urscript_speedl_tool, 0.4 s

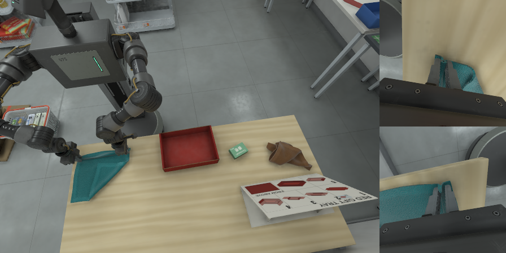R -649 978 301, 0 100 -1, -17 1 99, 12. L -383 979 349, 0 100 -1, 17 -1 -99, 12. Base. Camera 995, -2 89 45, 100 2 0

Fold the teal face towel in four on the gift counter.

speedl(in_tool([0.000, 0.001, -0.001, -0.01, -0.01, 0.00]), a=5) # right
rq_move(244) # right
speedl(in_tool([-0.001, 0.001, 0.000, 0.01, 0.01, 0.00]), a=5) # left
rq_move(242) # left
set_base([0.000, 0.000, 0.000])
